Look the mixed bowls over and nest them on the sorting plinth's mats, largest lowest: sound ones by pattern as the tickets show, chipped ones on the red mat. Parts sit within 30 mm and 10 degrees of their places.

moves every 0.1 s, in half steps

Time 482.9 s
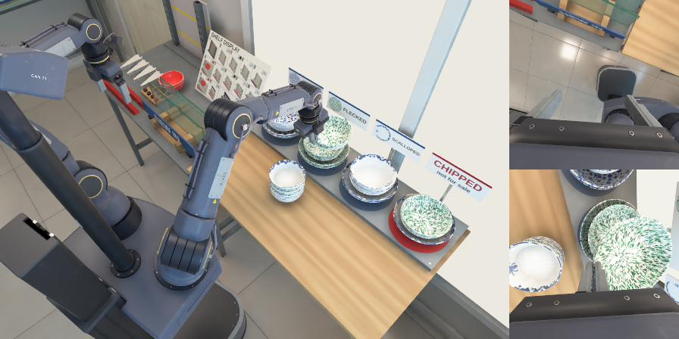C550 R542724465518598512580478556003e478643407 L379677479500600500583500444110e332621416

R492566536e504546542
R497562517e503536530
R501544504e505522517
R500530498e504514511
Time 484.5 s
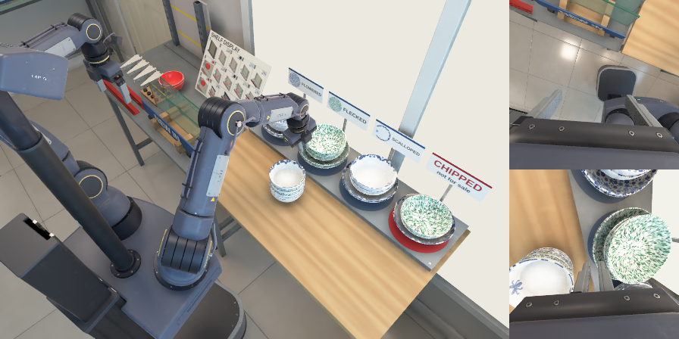C550 R531734465518597514579477557013e474642408 L378677479500600500583500444110e332621416

R422490429502494498500e446436451
R422496429501494496500
R422498429501494496500
R422498431502494498500
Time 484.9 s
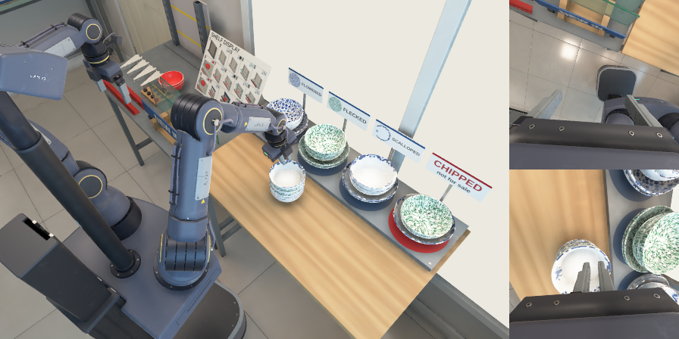C550 R514734450521596517575474560013e463629396 L378677479500600500583500444110e332621416

R422500429502494498500
R424500428502494498500
R427500432502496498500
R437500444
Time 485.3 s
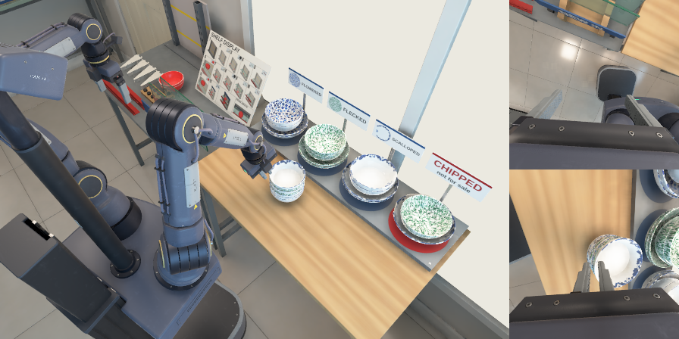C550 R498734436522596519573471562013e454621383 L378677479500600500583500444110e332621416

R456500461500498500500e470488471
R478500478
hold
hold
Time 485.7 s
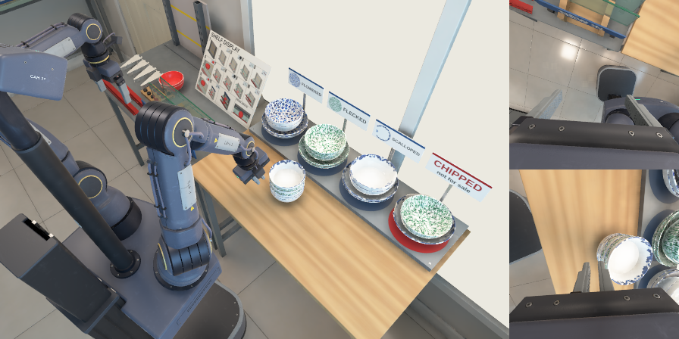C550 R494734432522596519572471563013e450619379 L378677479500600500583500444110e332621416

hold
hold
hold
R518498497
R536498497
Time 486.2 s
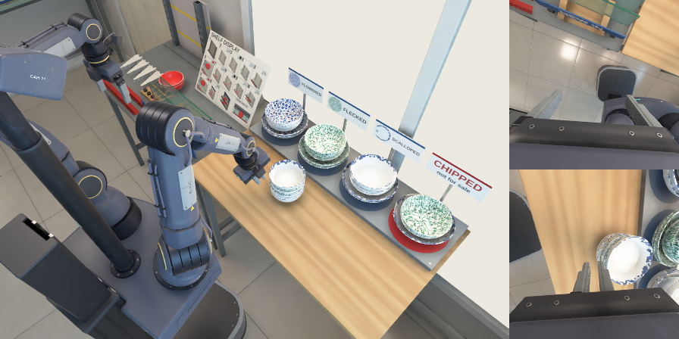C550 R494734432522596519572471563013e451619379 L378677479500600500583500444110e332621416

R547508502
R549518503
R535528504
R521532504
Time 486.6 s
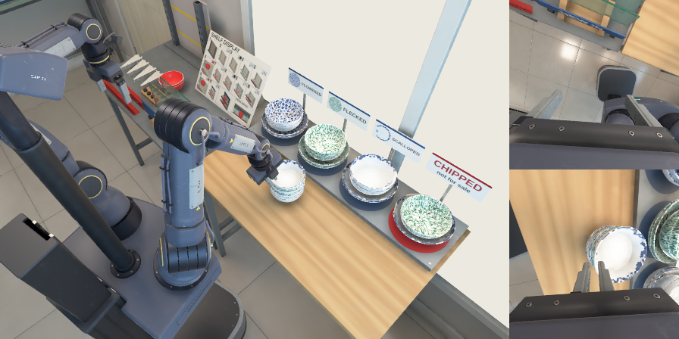C550 R505738433521596519572471563013e459622383 L379677479500600500583500444110e332621416

R509528504502498498500
R505520503
R502512500
R502506500
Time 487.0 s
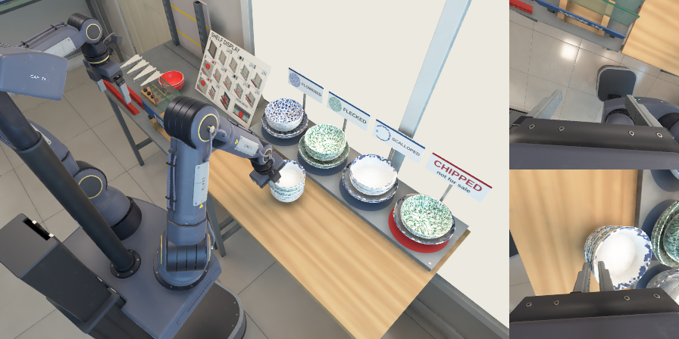C550 R506742434522596520572470563013e462624387 L378677479500600500583500444110e332621416

hold
hold
R500498498500500500487
hold
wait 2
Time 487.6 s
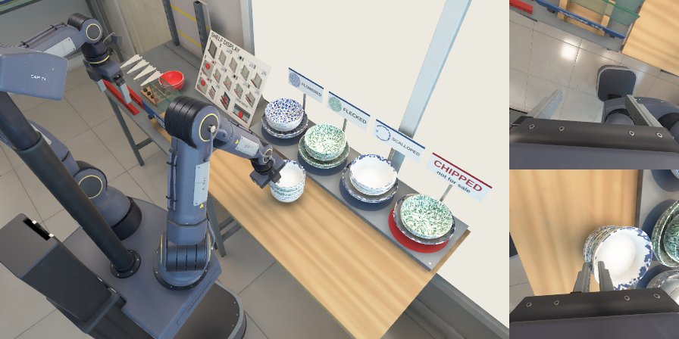C550 R506743434522596520572470563013e462624388 L378677479500600500583500444110e332621416

hold
hold
hold
R500488498502500498500
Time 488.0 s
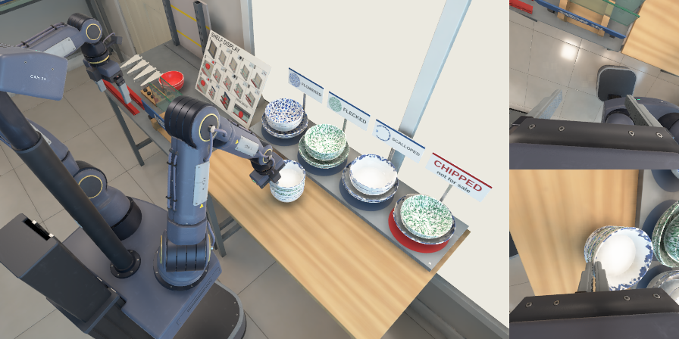C550 R506743434522596520571471563004e462624388 L378677479500600500583500444110e332621416

R500478498503502495500
R500460498
R500448498504500497500
R500450498
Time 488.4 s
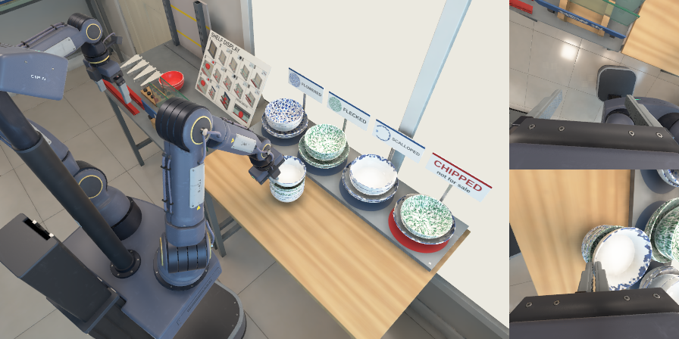C550 R506735434524595521571468562004e458621382 L378677479500600500583500444110e332621416

R500460498
R500476500
hold
hold
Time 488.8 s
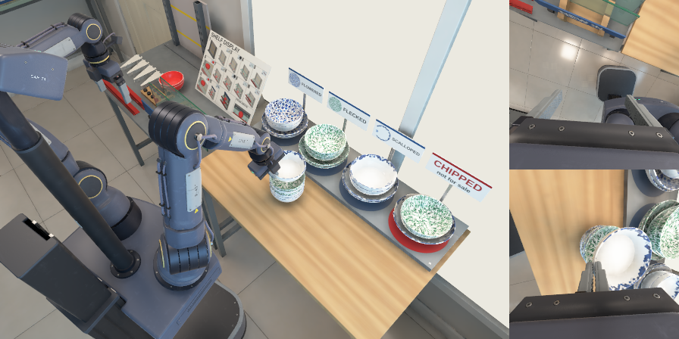C550 R506730434524595521571468562004e457619378 L379677479500600500583500444110e332621416

hold
R522496496
R544492498e522506508
R571490499
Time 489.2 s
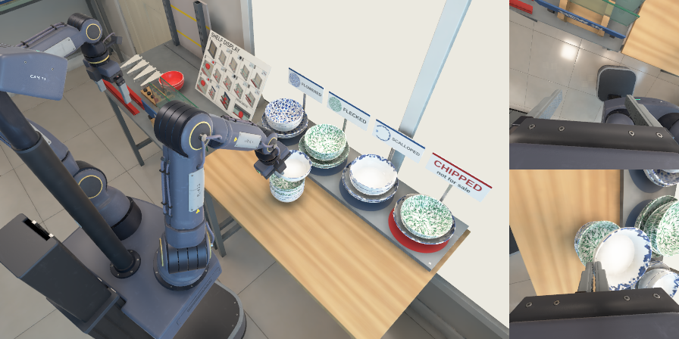C550 R512730434524595521571468563004e459620379 L379677479500600500583500444110e332621416

R589490498
R603488496
R605486497
R606486499
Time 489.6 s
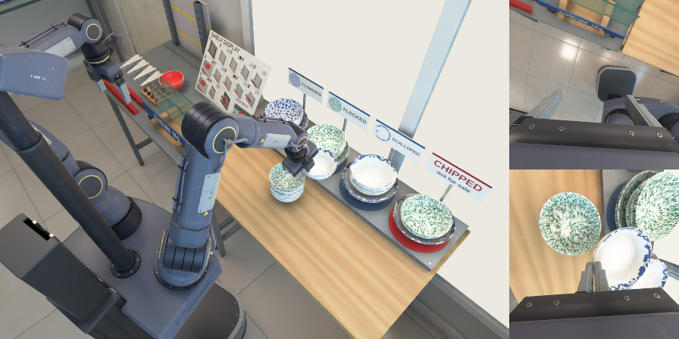C550 R535728434524595521571468563004e472624380 L379677479500600500583500444110e332621416

R606488499
R607488497e555534523
R603490497
R606494499500500498500
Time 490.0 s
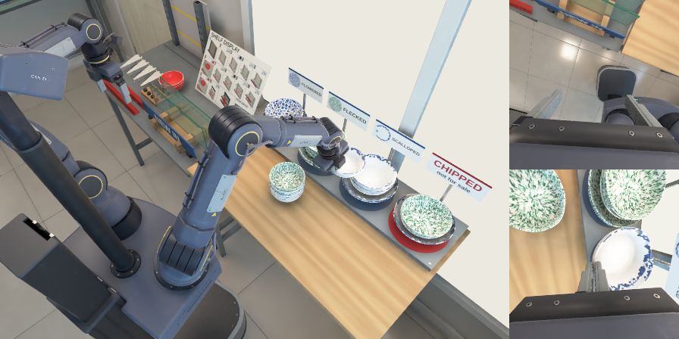C550 R558726433524595521571468563004e484631384 L379677479500600500583500444110e332621416

R608502499
R599516498
R587528498
R561542499
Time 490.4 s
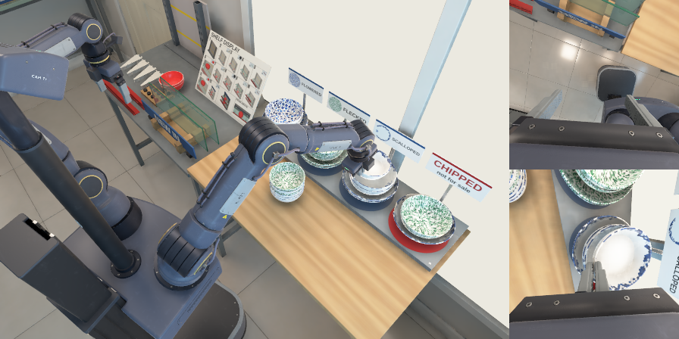C550 R577730433523595520571469563004e498643389 L379677479500600500583500444110e332621416

R535548500
R512542500
R502530500
R498516498
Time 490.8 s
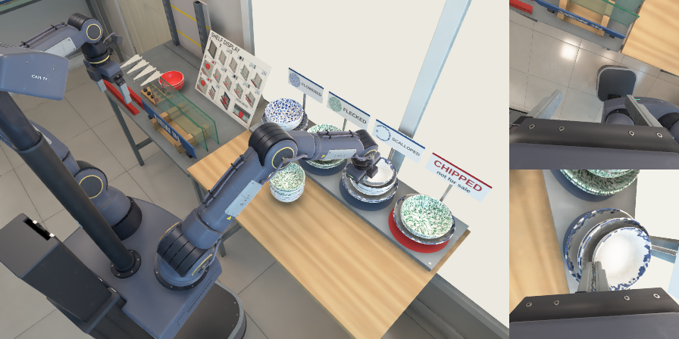C550 R581740433524595521571469563004e503650391 L379677479500600500583500444110e332621416

R498506498500500500510
R498500498500500500509
hold
hold
